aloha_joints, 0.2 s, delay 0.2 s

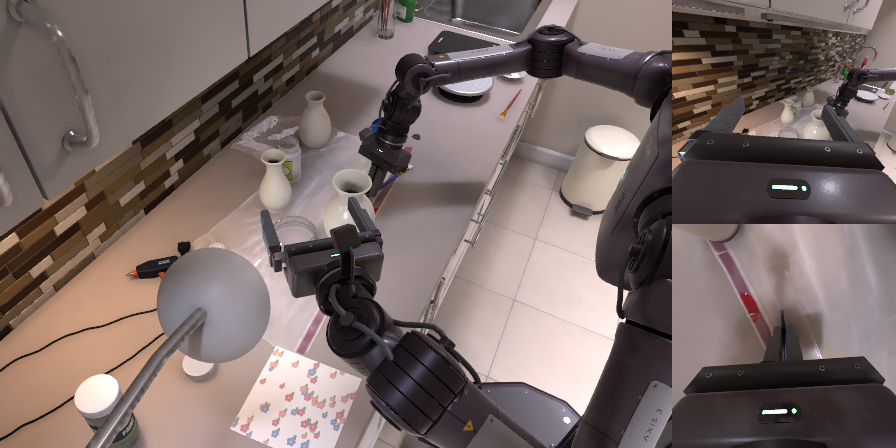R joints 76 32 -86 71 -65 2 -127, 595 -109 17, 10 34 -93, 96 -29 0, 5. L joints -1 47 39 113 -66 20 -123, 513 326 344, 71 -70 -7, -70 -71 -4, 110. Torso joints 798. Camera 269 761 827, 30 -64 -71, -88 -47 4
[-0.015, 0.819, 0.689, 1.972, -1.144, 0.352, -2.151, 1.00, 1.327, 0.557, -1.509, 1.232, -1.138, 0.042, -2.209, 0.05, 0.798]

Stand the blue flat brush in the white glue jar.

[-0.016, 0.818, 0.690, 1.974, -1.144, 0.352, -2.151, 1.00, 1.347, 0.601, -1.475, 1.300, -1.142, 0.041, -2.181, 0.00, 0.798]
